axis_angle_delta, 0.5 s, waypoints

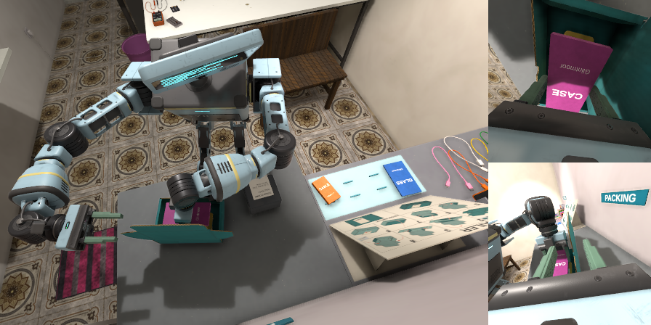R 648 -179 257, -4 99 -11, 100 4 0, 50. L 563 -34 106, 1 -20 -98, 100 0 1, 79. Base. Camera 788 196 862, -49 -4 -87, -2 100 -4

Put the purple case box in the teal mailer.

right position: 0.0 0.0 0.0
left position: 0.2 0.1 -4.3; rotation: -0.64 -0.39 0.66 0.2; gripper: 7.7
base: 0.0 0.0 0.0
